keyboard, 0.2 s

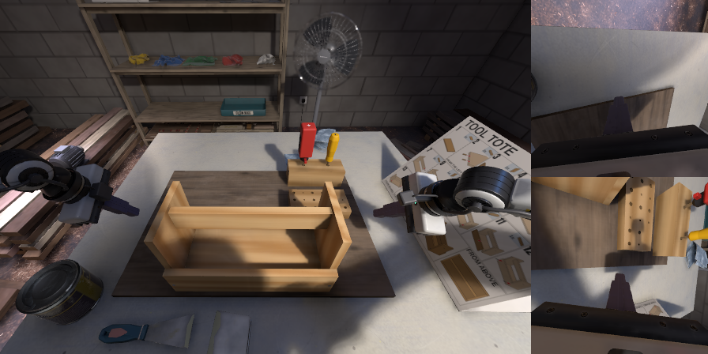R 325 467 350, -12 87 47, 12 -46 88, 0. L -381 467 356, 14 92 36, -11 -34 93, 0. Base. Head 0 43. Camera 531, 0 68 73, 100 0 0

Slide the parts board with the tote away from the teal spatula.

R> d2 f1 s2 q1 l1 L> a2 f1 s2 e1 j1
